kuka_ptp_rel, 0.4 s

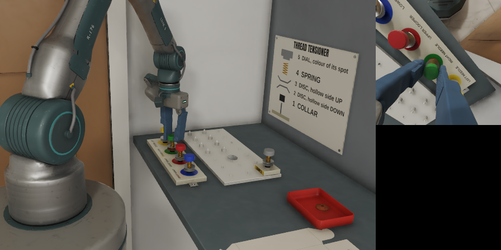R joints 6 31 110 0 39 13, 541 -56 63, 1 0 -100, 33 94 0, 28. Torso joints 124. Base. Camera -550 -507 517, 89 32 -33, 34 -94 2

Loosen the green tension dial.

PTP_REL {A1 0.46, A2 -1.05, A3 2.00, A4 0.30, A5 -0.88, A6 -51.46}
GRIP(0.4)
